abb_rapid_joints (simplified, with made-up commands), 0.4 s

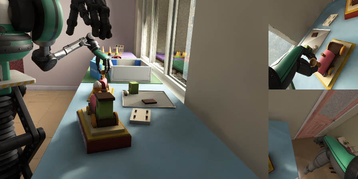R joints 112 17 -85 95 -107 91 -102, 484 52 1194, 0 0 -100, 100 0 0, 96, tips 15 -12 123, 21 106 124, 4 106 125, -13 107 122, -28 104 102. L joints -40 12 106 93 80 -99 -66, -85 634 949, 4 0 -100, -97 -25 -4, 18, tips 15 -30 124, 24 -63 126, 6 -63 125, -10 -42 58, -22 -41 52. Torso joints 315. Base. Camera 849 -245 1198, -59 76 -27, 78 62 5
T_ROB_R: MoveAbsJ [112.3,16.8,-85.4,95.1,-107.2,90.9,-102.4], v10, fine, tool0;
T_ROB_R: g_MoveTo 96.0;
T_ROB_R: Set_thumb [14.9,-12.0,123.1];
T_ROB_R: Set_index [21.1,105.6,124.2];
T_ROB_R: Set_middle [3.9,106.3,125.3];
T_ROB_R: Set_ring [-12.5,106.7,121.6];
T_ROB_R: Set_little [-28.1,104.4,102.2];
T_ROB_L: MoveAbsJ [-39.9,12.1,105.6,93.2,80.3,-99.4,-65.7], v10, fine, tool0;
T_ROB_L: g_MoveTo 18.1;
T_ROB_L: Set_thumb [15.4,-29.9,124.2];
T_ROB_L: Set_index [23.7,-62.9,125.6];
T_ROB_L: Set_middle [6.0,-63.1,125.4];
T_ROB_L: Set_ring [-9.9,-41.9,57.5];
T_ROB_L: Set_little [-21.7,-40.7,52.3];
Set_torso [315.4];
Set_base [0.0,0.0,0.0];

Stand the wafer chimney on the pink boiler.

T_ROB_L: MoveAbsJ [-39.0,11.4,104.4,92.4,79.4,-98.1,-67.2], v40, fine, tool0;
T_ROB_L: g_MoveTo 3.4;
T_ROB_L: Set_thumb [16.2,-37.2,122.4];
T_ROB_L: Set_index [23.0,-58.8,124.6];
T_ROB_L: Set_middle [5.9,-59.3,124.2];
T_ROB_L: Set_ring [-10.0,-41.4,57.8];
T_ROB_L: Set_little [-21.5,-40.7,52.2];
Set_base [-0.2,0.0,0.0];
